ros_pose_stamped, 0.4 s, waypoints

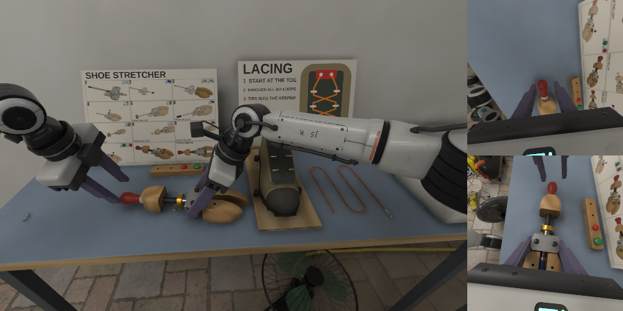R 513 128 29, -1 50 -87, 100 2 0, 68. L 506 318 62, 33 -12 -94, 94 2 33, 47. Base. Head 4 36. Camera 157 7 427, 81 6 -58, 8 -100 0
right_pose: {position: {x: 0.5134, y: 0.1283, z: 0.0285}, orientation: {x: -0.678, y: -0.688, z: -0.181, w: 0.185}}
right_gripper: {position: 0.0678}
left_pose: {position: {x: 0.5063, y: 0.3179, z: 0.0619}, orientation: {x: 0.697, y: 0.695, z: 0.075, w: 0.162}}
left_gripper: {position: 0.0467}
base: {forward: 0.0000, left: 0.0000, turn_left: 0.000}
head: {pan: 0.076, tilt: 0.620}

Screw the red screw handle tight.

right_pose: {position: {x: 0.5135, y: 0.1283, z: 0.0289}, orientation: {x: -0.678, y: -0.688, z: -0.182, w: 0.184}}
right_gripper: {position: 0.0576}
left_pose: {position: {x: 0.5131, y: 0.3155, z: 0.0502}, orientation: {x: 0.694, y: 0.712, z: -0.105, w: 0.000}}
